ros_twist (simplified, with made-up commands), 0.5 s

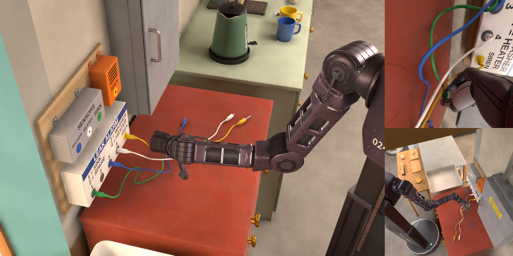R 250 -605 43, -62 -50 -61, 63 -78 0, 2, tips 12 27 104, 13 47 106, 6 37 57, -8 34 52, -17 33 47. Base. Camera 840 211 991, -49 -57 -66, -76 65 0

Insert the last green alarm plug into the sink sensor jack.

twist: {linear: {x: 0.108, y: 0.050, z: 0.165}, angular: {x: -0.02, y: -0.08, z: 0.65}}
gripper: {position: 0.000}
thumb: {thumb_x: 0.002, thumb_y: 0.013, thumb_z: -0.004}
index: {index_x: 0.003, index_y: -0.012, index_z: -0.005}
middle: {middle_x: 0.000, middle_y: 0.002, middle_z: -0.006}
ring: {ring_x: 0.000, ring_y: 0.001, ring_z: -0.008}
little: {little_x: -0.001, little_y: 0.002, little_z: -0.003}
cmd_vel: {linear: {x: 0.000, y: 0.000}, angular: {z: 0.000}}
